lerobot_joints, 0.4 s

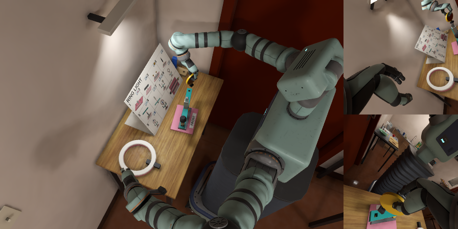R joints 64 37 -61 57 156 -138 -73, 457 -205 273, -4 -1 -100, -93 36 4, 3, tips 13 30 104, 20 46 105, 5 46 105. L joints -6 131 -27 118 24 16 76, 379 415 410, 16 -7 -98, -89 42 -17, 33, tips 13 -16 104, 20 -62 105, 6 -62 105. Torso joints 408. Base. Camera 121 570 1364, 25 -42 -87, -86 -52 1
{"right_j1.pos": 64.1, "right_j2.pos": 36.7, "right_j3.pos": -61.1, "right_j4.pos": 56.9, "right_j5.pos": 156.3, "right_j6.pos": -138.1, "right_j7.pos": -73.1, "right_grip.pos": 4, "right_thumb_x.pos": 13.2, "right_thumb_y.pos": 30.4, "right_thumb_z.pos": 104.1, "right_index_x.pos": 19.8, "right_index_y.pos": 45.7, "right_index_z.pos": 105.3, "right_middle_x.pos": 5.4, "right_middle_y.pos": 46.4, "right_middle_z.pos": 104.8, "left_j1.pos": -6.0, "left_j2.pos": 131.1, "left_j3.pos": -26.6, "left_j4.pos": 118.4, "left_j5.pos": 24.1, "left_j6.pos": 15.8, "left_j7.pos": 75.6, "left_grip.pos": 41, "left_thumb_x.pos": 12.8, "left_thumb_y.pos": -16.1, "left_thumb_z.pos": 104.1, "left_index_x.pos": 20.4, "left_index_y.pos": -62.1, "left_index_z.pos": 105.5, "left_middle_x.pos": 5.9, "left_middle_y.pos": -62.1, "left_middle_z.pos": 105.3, "t1.pos": 408.1, "forward.pos": 0.0, "left.pos": 0.0, "turn_left.pos": 0.0}

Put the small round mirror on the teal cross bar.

{"right_j1.pos": 67.8, "right_j2.pos": 32.6, "right_j3.pos": -67.8, "right_j4.pos": 53.4, "right_j5.pos": 158.9, "right_j6.pos": -146.3, "right_j7.pos": -82.7, "right_grip.pos": 0, "right_thumb_x.pos": 14.9, "right_thumb_y.pos": 44.5, "right_thumb_z.pos": 99.1, "right_index_x.pos": 18.0, "right_index_y.pos": 37.4, "right_index_z.pos": 102.4, "right_middle_x.pos": 4.4, "right_middle_y.pos": 39.2, "right_middle_z.pos": 102.0, "left_j1.pos": -5.9, "left_j2.pos": 131.2, "left_j3.pos": -26.8, "left_j4.pos": 118.4, "left_j5.pos": 24.1, "left_j6.pos": 15.9, "left_j7.pos": 75.5, "left_grip.pos": 41, "left_thumb_x.pos": 12.6, "left_thumb_y.pos": -16.0, "left_thumb_z.pos": 104.1, "left_index_x.pos": 20.4, "left_index_y.pos": -62.2, "left_index_z.pos": 105.5, "left_middle_x.pos": 5.8, "left_middle_y.pos": -61.4, "left_middle_z.pos": 105.3, "t1.pos": 407.8, "forward.pos": -0.2, "left.pos": 0.1, "turn_left.pos": 0.0}
